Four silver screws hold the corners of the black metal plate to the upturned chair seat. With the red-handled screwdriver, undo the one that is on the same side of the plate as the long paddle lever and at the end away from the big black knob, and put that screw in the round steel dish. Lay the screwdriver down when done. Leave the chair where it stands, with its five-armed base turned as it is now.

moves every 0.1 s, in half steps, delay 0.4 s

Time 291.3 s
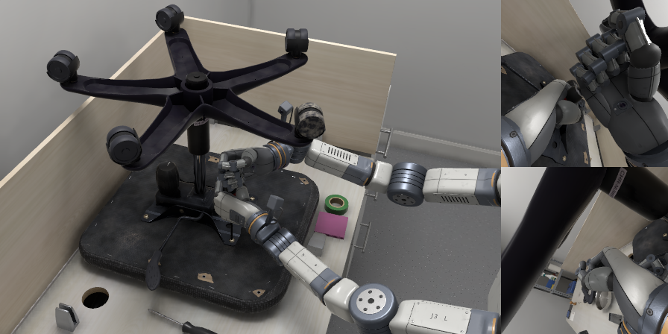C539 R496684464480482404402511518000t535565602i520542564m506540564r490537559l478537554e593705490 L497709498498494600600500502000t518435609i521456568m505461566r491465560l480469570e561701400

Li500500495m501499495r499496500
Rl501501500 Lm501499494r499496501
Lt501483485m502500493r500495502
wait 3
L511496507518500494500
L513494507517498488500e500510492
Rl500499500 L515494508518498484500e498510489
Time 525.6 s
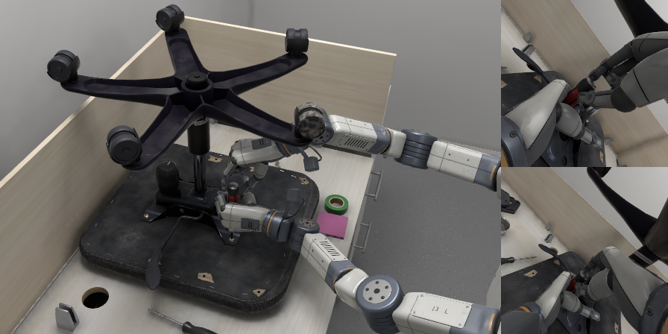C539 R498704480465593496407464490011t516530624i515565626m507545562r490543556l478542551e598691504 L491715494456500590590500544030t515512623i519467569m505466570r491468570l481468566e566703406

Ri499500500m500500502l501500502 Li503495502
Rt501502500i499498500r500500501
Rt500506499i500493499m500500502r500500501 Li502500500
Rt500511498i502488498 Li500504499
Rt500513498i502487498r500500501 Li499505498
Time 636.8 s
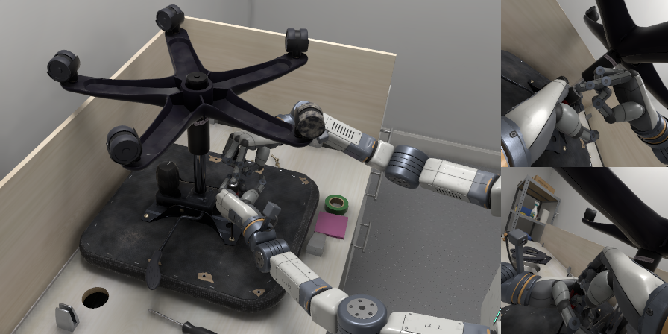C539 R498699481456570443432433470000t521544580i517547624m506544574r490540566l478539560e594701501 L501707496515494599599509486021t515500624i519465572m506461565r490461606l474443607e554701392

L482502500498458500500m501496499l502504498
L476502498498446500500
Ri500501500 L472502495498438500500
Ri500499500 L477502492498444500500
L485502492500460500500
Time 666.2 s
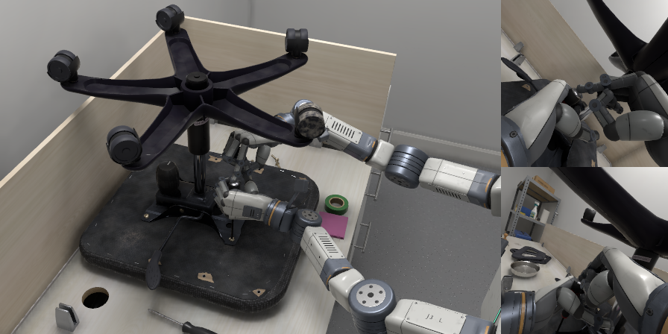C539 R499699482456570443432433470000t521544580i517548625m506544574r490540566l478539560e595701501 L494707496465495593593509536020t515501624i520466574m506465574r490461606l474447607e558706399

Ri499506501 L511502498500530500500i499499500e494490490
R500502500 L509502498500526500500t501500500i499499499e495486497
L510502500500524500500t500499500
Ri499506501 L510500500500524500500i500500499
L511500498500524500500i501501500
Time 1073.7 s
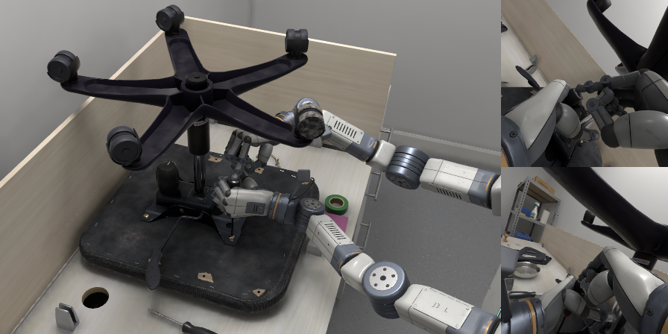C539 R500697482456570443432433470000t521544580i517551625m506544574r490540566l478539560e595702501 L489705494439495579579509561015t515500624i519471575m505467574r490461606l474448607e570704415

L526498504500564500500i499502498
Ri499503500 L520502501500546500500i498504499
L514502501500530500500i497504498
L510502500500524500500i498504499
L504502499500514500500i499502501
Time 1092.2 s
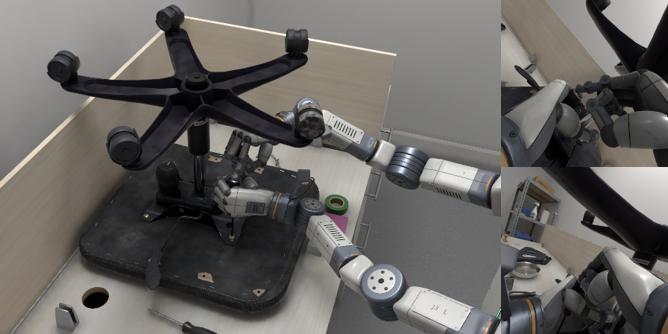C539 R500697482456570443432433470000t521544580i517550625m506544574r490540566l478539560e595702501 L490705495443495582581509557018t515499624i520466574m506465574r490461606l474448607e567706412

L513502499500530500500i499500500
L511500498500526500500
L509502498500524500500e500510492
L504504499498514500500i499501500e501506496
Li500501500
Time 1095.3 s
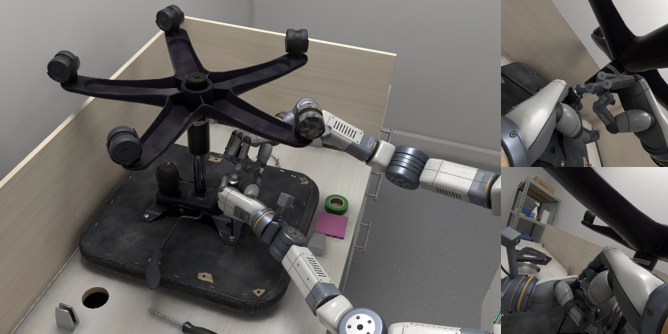C539 R500697482456570443432433470000t521544580i517551625m506544574r490540566l478539560e595702501 L498705497493494600599509508026t515501624i521460565m506460565r490461606l474448607e557708393

Ri499502500 L485502492500460500500
L493502496500478500500
hold
Ri499503500
hold
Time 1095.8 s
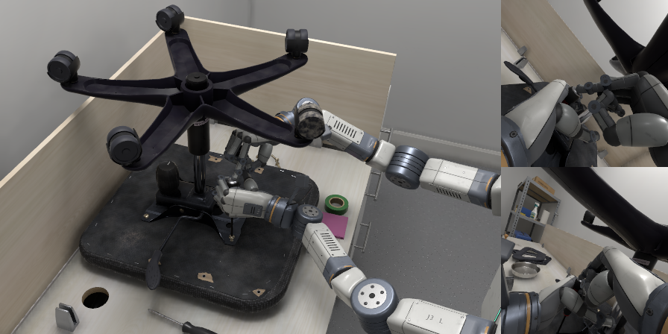C539 R500697482456570443432433470000t521544580i517550625m506544574r490540566l478539560e595702501 L490705495443495582582509557027t515502624i521459565m506460565r490461606l474448607e568705413

Ri499503500 Lt500499500i500502503m500501505
Ri499503500 Lt500503500m500499507
Ri499503500 Lt500502500i500502503m500499507
Ri499504500 Lt500499500i500502503m500499507
Lt500496500i500502503m500501504
Lt500497500i500502503m500503502
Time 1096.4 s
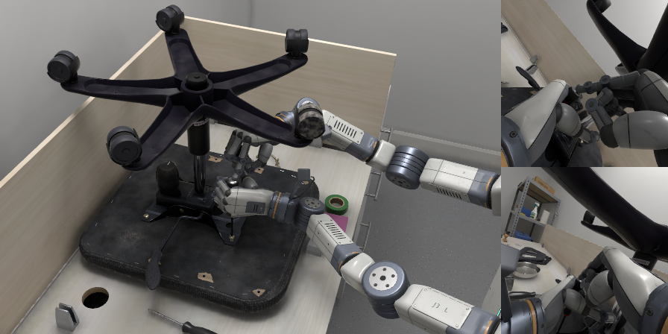C539 R500697482456570443432433470000t521544580i517550625m506544574r490540566l478539560e595702501 L489705494439495579578509562025t515501624i521461567m506461567r490461606l474448607e570704415

Lt500502500i499502503m500504500
Lt500502500m500503499
Ri499504501 Lt500499500i499502502
Li499502501m500501499
L500500500i500501499
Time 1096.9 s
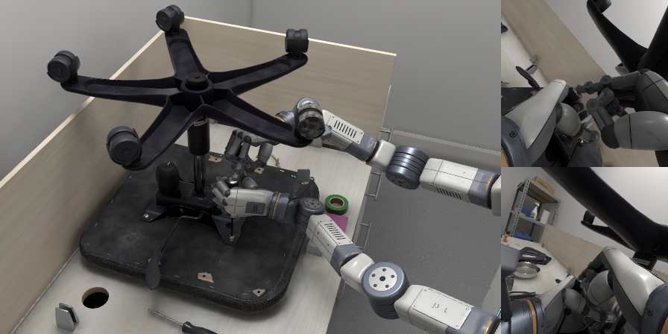C539 R500697482456570443432433470000t521544580i517550625m506544574r490540566l478539560e595702501 L489705494439495579578509561022t515500624i521463571m506461575r490461606l474448607e570704415

Ri499505501 Lt500501500i500500497
Lt500501500i501499497
L501500502500504500500t501500500i501498498
L507498506500520500500t500499500i502497498
L515498508500538500500i501498500
Ri499504500 L521498505502558500500e445512406
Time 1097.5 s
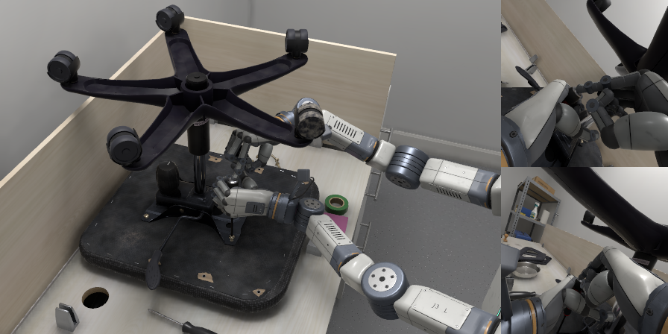C539 R500697482456570443432433470000t521544580i517551625m506544574r490540566l478539560e595702501 L489705494439495579579509561020t515500624i520466572m506465574r490461606l474448607e569704415

L527498507502570500500t500501500i499501503
Ri499503500 L524500504500558500500t500501500i498502503
L518502502498538500500t500500499i498503502
L514502501500528500500t500499500i498503500
L512500501500526500500i499503498
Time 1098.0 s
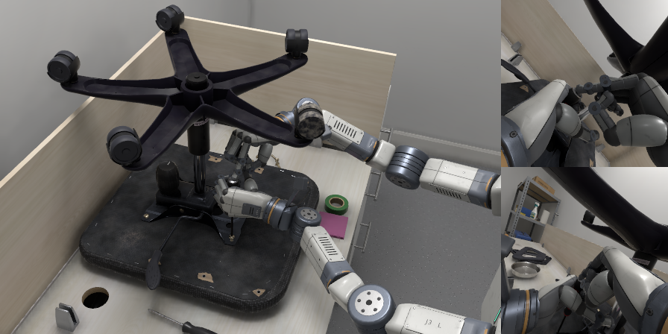C539 R500697482456570443432433470000t521544580i517551625m506544574r490540566l478539560e595702501 L494705496468494595594509532020t515500624i522463571m506465574r490461606l474448607e558707397

L508502500500522500500i500501496e503514495
Ri499505501 L504504501498512500500t500501500i501499496
L500504500t500501500i502498498
Ri499506501 Li503497500
L500500500500500500500i503496501
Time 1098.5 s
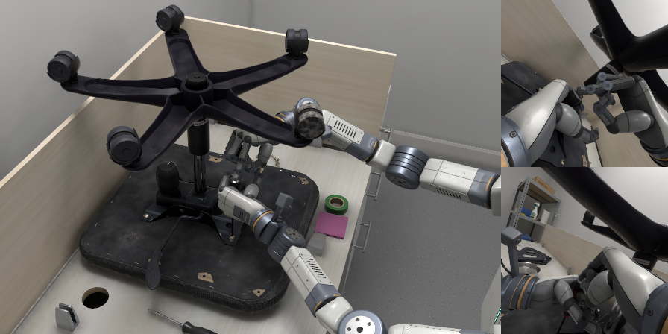C539 R500697482456570443432433470000t521544580i517549625m506544574r490540566l478539560e595702501 L500704497502494600600509499019t515500624i519467573m506465574r490461606l474448607e557709391

Lt500499500i502496502
Lt500501500i499497500m499500498
Lt500501500i498499496m499500495
Lt500499500m499499495
Lt500499500m500499496
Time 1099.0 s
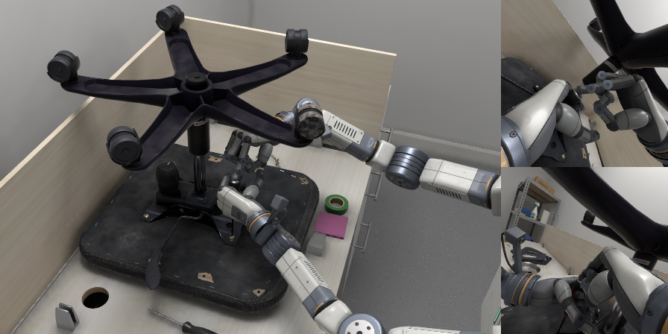C539 R500697482456570443432433470000t521544580i517550625m506544574r490540566l478539560e595702501 L500705496506495600600508495021t515501624i522464571m506465574r490461606l474448607e557709391

Lm500498496
Ri499504500 Lt500502500m501498496
Lm501498496
Lt500499500m501498496
Ri499503500
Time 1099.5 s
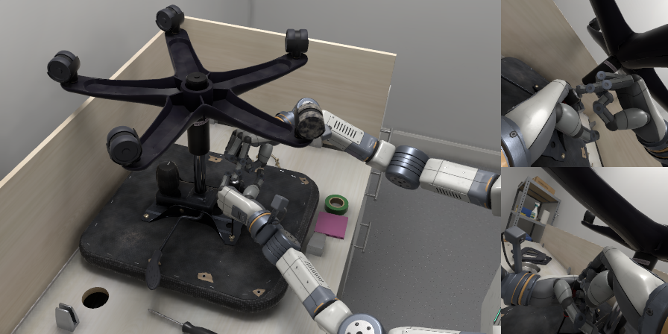C539 R500697482456570443432433470000t521544580i517551625m506544574r490540566l478539560e595702501 L500705497506495600600508495022t515500625i521462570m505464569r490461606l474448607e557709391

hold
hold
L494498501502488500500
L489500502501476502500
L487502503500470502500t500501500m499497498
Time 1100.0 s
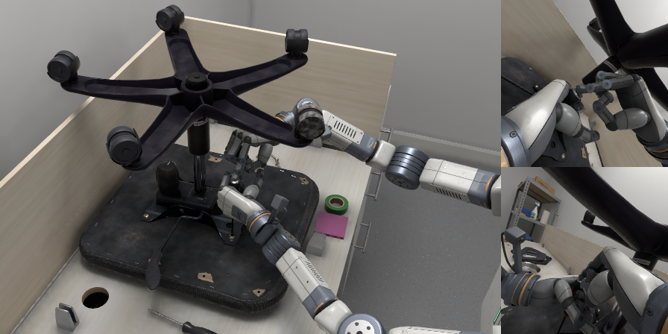C539 R500697482456570443432433470000t521544580i517551625m506544574r490540566l478539560e595702501 L500705497506495600600508495022t515500625i521462570m506464567r490461606l474448607e557709391

L481502502500460500500
L474502498500442500500t500502500m498497499
Ri499503500 L472502495498432500500
L477504494499440498500t500499500m499497498
L481504493500452498500t500499500m500498497
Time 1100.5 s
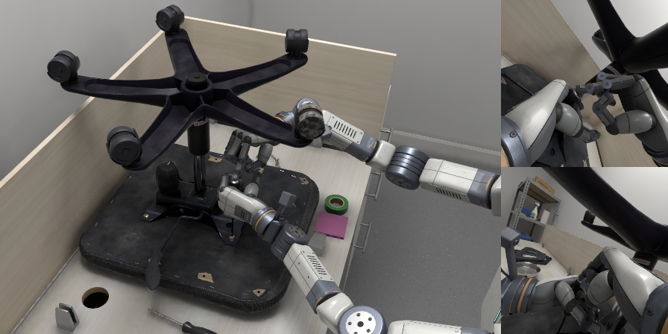C539 R500697482456570443432433470000t521544580i517551625m506544574r490540566l478539560e595702501 L498705497488494599599510512022t515500625i521462569m506464567r490461606l474448607e557707393

L487502493500466500500
hold
hold
Ri499503500
Li500501501m501499499
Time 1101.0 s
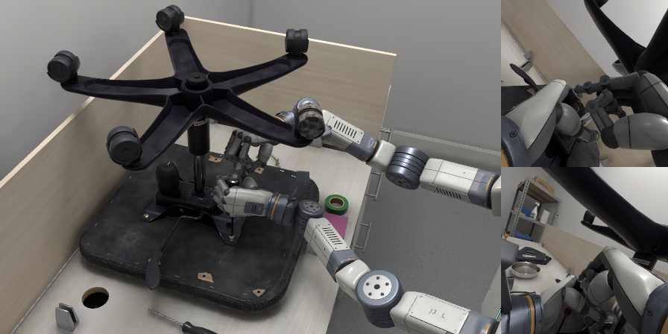C539 R500697482456570443432433470000t521544580i517550625m506544574r490540566l478539560e595702501 L490705495440495580579509560022t515500625i521462569m504462568r490461606l474448607e569704414

Li500502503m500501505
Lt500502499m500500506
L500502500i500501504m499499507
Lt500499500i500501503m500501505
Lm501502501
Lt500501500i499502500
hold
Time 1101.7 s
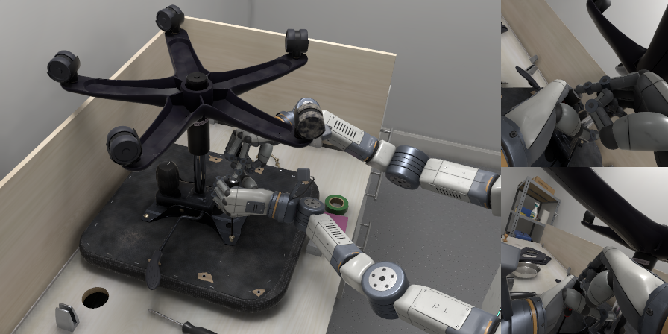C539 R500697482456570443432433470000t521544580i517550625m506544574r490540566l478539560e595702501 L489705494439495579578509561022t515501624i521464572m505463573r490461606l474448607e569704415

Lt499500500
Lt500498500
hold
hold
L505500505500518500500t500501500
L512498509500536500500t500501500e453514431
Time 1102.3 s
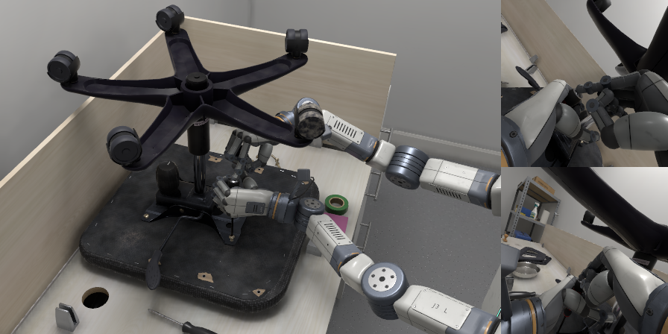C539 R500697482456570443432433470000t521544580i517550625m506544574r490540566l478539560e595702501 L489705494439495579578509561020t515501624i520466574m506465575r490461606l474448607e569704415

L519498507502554500500t499500500e444508410
L527498507502568500500t500499500e451500408
Ri499504501 L526500504500562500500
L518500500498544500500
L514500501500530500500t500501500
Ri499502500 L512500501500526502500t500501500
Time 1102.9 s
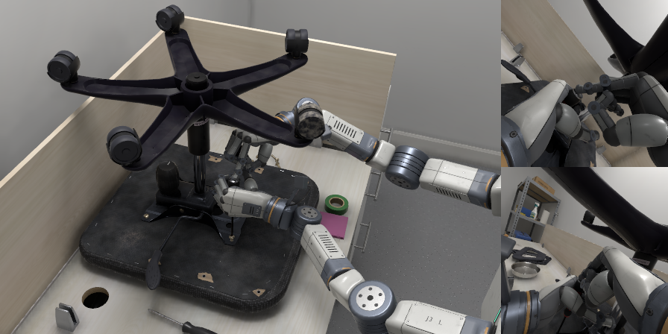C539 R500697482456570443432433470000t521544580i517550625m506544574r490540566l478539560e595702501 L494705496465494594593509535019t515500624i520466574m506465575r490461606l474448607e559706398

L508502500500524500500e502512492
L504504499500514500500
Lt500499500
Ri499503500 Lt500499500
Ri499504501 Lt500501500
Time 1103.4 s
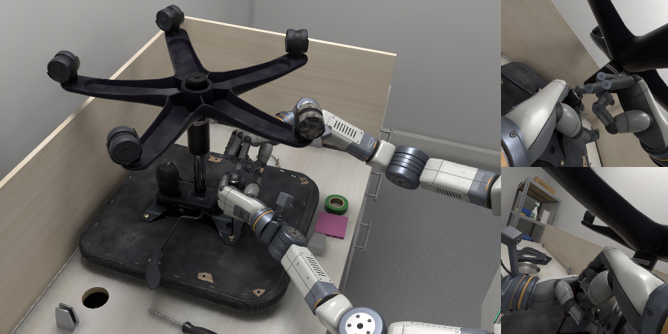C539 R500697482456570443432433470000t521544580i517550625m506544574r490540566l478539560e595702501 L499704497499495600600509501019t515500624i520466574m506465575r490461606l474448607e556707392

Lt500501500i500498497m500500494
Lt499500500
Ri499502500 Lt500499500i499499497m500499495
Lm500498497
Lm500498497
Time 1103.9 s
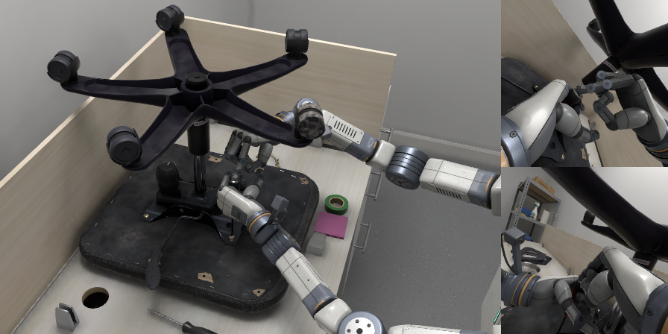C539 R500697482456570443432433470000t521544580i517550625m506544574r490540566l478539560e595702501 L500705497505495600599509495020t515500624i520466574m506465574r490461606l474448607e557708391

Lt500501500m500498497
Ri500502500 Lt500501500m500498497
Lt500500499m500498497
Lt500499500m500497497
hold
Ri499502500 Lm499497498
Lt500501500m499497499
Lt500501500
L499500498500498500500m500496499
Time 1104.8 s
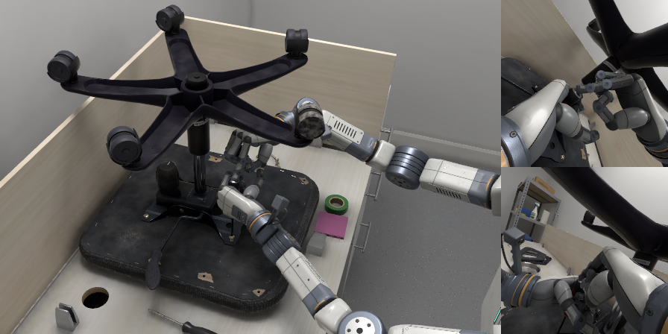C539 R500697482456570443432433470000t521544580i517550625m506544574r490540566l478539560e595702501 L500705497505494600599509495021t515500624i519464571m506462565r490461606l474448607e557708391

L494498499500488500500
L490500500500478500500t500499500m501497499
L489500502500474500500t500501500m501497498
L484500500500462502500
L474500498500442502500
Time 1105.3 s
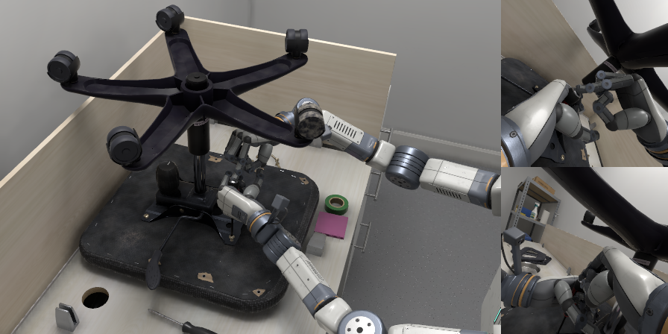C539 R500697482456570443432433470000t521544580i517551625m506544574r490540566l478539560e595702501 L500705497501494600600509499023t515501624i519464571m505461565r490461606l474448607e556708392

L472502495498434500500
L477502492498442500500t500498500m499498499
L482502491500452500500t500501500m499497498
L489502493500466500500t500501500m498497498
L497502497t500499500
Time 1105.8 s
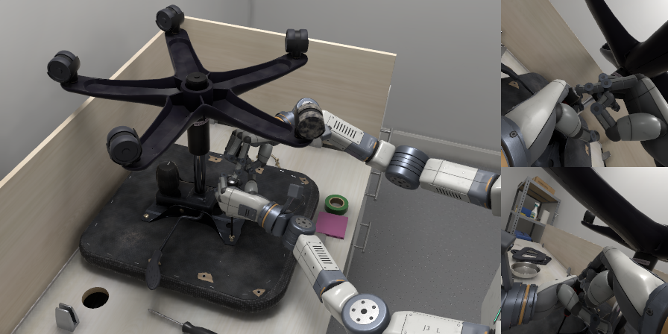C539 R500697482456570443432433470000t521544580i517551625m506544574r490540566l478539560e595702501 L494705496465494594593509535024t515502624i519464571m506461565r490461606l474448607e559706398

Ri499503500
Lm500497499
Ri499504500 Lt500501500i500501502m500500501
Li500502503m500500506
Lt500500499m500499507
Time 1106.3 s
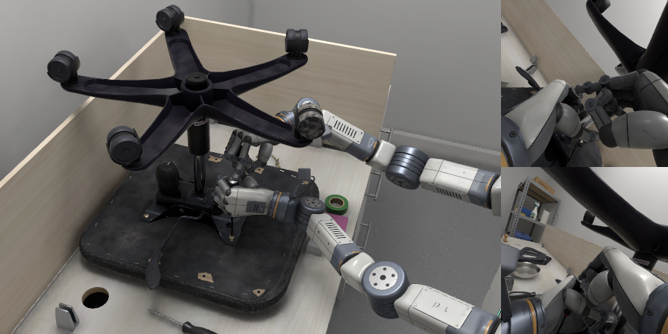C539 R500697482456570443432433470000t521544580i517549625m506544574r490540566l478539560e595702501 L489705494439495579578509562022t515500625i519464571m504461565r490461606l474448607e570704415

Lt500499500i500502503m500499508
Ri499504500 Li500501501m500500506
Li499500499m500502503
Lt500501500i499498497m500504501
Lt500500499m500504499
Li500498498
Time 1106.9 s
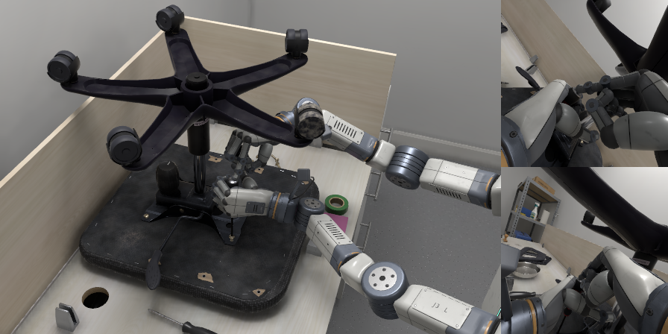C539 R500697482456570443432433470000t521544580i517550625m506544574r490540566l478539560e595702501 L489705494439495579578509561021t515500624i519466575m505461573r490461606l474448607e569704415

Ri499505501 Lt500499500i501499498m500501498
hold
Li502501500
Li502502502
hold
L503500503500510500500i499502502
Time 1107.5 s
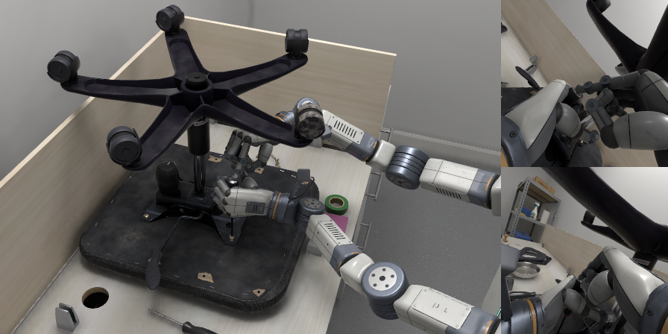C539 R500697482456570443432433470000t521544580i517550625m506544574r490540566l478539560e595702501 L489705494439495579579509561019t515500624i519464571m504466573r490461606l474448607e569704415

L509498506500528500500i497502502
L517498508500546500500t500501500i497501501e448510419
L525498508502564500500i497499499
L527498507500566500500i499498498
L522500501500550500500i500497498
L516500502500534502500t500499500i502498498
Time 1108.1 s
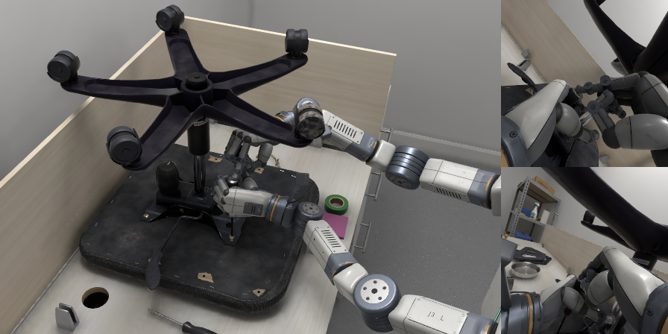C539 R500697482456570443432433470000t521544580i517551625m506544574r490540566l478539560e595702501 L491705495451495587586509550018t515499624i519467575m504466573r490461606l474448607e565706409

L512502501500528502500t500499500i503498498
L506502499500518500500t500501500i503500499
Lt500501500i502502500
Lt500499500i501503501
Lt500499500i499504500
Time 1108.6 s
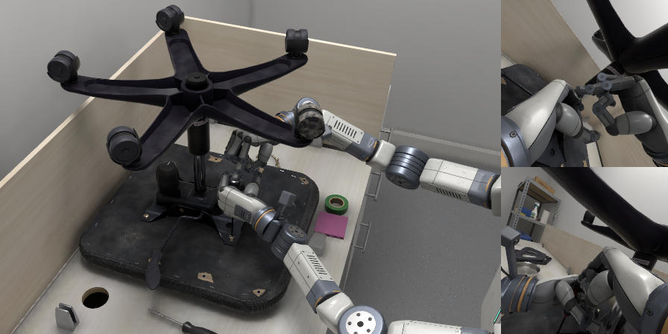C539 R500697482456570443432433470000t521544580i517550625m506544574r490540566l478539560e595702501 L499704497497494600599510503020t515500624i519464572m504466573r490461606l474448607e557708392

L502500500500504500500i497503500
L504500501500508500500t500502500i497502500
L502502500498508500500t500501500i497500501
Lt500499500i498497501
L500502500500500500500t500499500i500495501
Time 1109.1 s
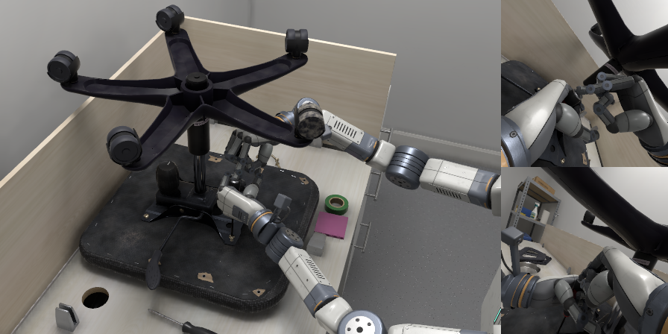C539 R500697482456570443432433470000t521544580i517550625m506544574r490540566l478539560e595702501 L500704497501494600600509499018t515500624i520467572m504466573r490461606l474448607e557708391

Li502495501
Li503496500
Ri499504500 L500500500500500500500i502499499
L500502502i502503498
Ri499503500 Li501505498
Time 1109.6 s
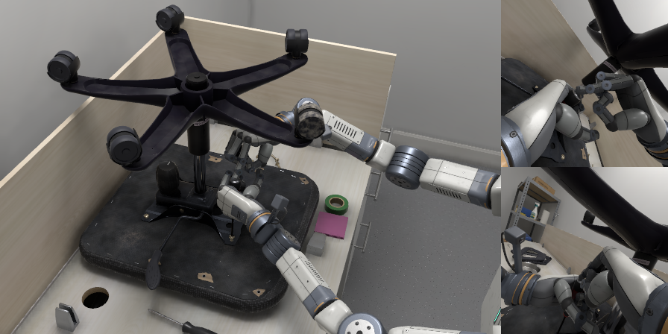C539 R500697482456570443432433470000t521544580i517551625m506544574r490540566l478539560e595702501 L500705497505495600599509495019t515500625i517464574m504466573r490461606l474448607e557709391

Li500505498
Li498505498
Lt500503500i497504499
Lt500502499i497501500
Lt500499500i499497499m501499495
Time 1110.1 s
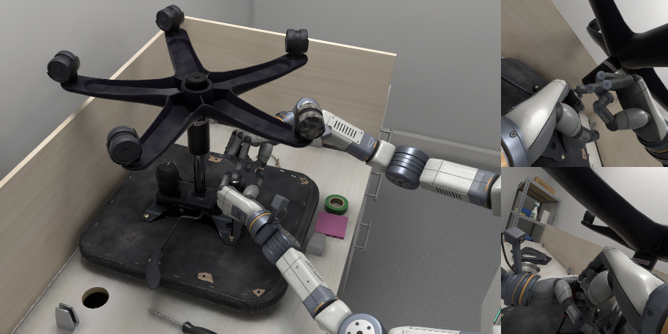C539 R500697482456570443432433470000t521544580i517550625m506544574r490540566l478539560e595702501 L500705497505495600599509495019t515500624i520466572m504466573r490461606l474448607e557710391

Lt500498500i501496500
Lm501499496
Ri499505501 Li500498501m500498497
Lm500498497
Li500498500m500498496
